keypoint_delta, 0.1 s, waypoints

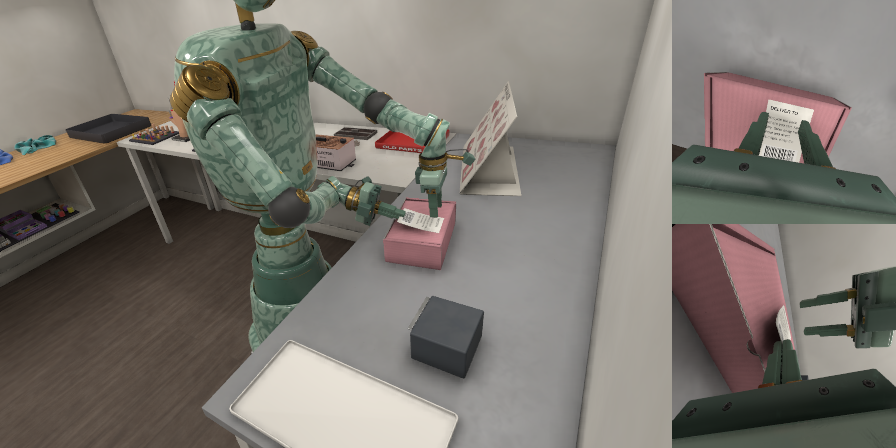R 108 574 945, 89 26 -39, 24 -97 -9, 0. L 199 547 917, 5 100 -2, -39 0 -92, 43. Base. Camera 671, -7 52 85, 99 13 0

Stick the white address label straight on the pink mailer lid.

R499503501501497497499505498 L496512495502501500502501500 B500500500
